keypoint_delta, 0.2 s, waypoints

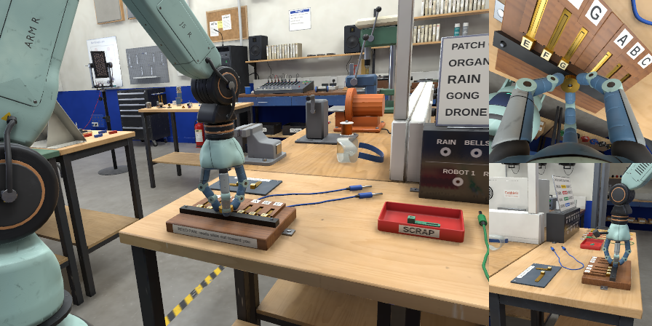R -57 279 717, 1 100 0, 91 -1 -41, 23, tips 0 -20 146, 16 10 146, -18 10 146. Base. Camera 332, -2 25 97, 100 6 0

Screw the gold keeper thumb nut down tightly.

R500499500534500510466501489t500514493i482490490m517488490 B500500501
